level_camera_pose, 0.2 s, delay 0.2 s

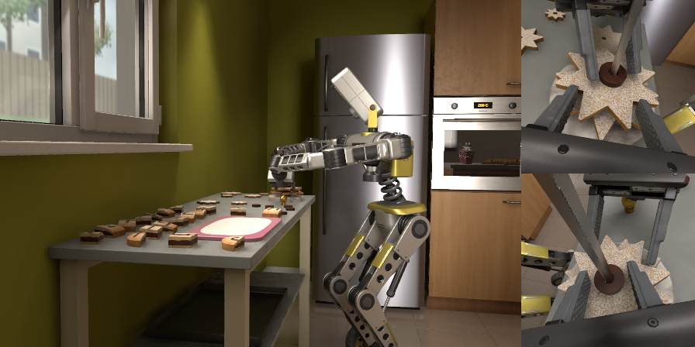R 123 173 2368, 16 64 -75, -98 0 -21, 46. L 112 186 2323, 21 53 82, 97 0 -25, 73. Base. Camera 1072, 0 5 100, 100 -1 0
R531543842516564425402500479046 L528546831521553582597500475073 B500500500

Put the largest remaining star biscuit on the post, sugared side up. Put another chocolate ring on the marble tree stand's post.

R530541846516564425402500479046 L527544827520553583597500476073
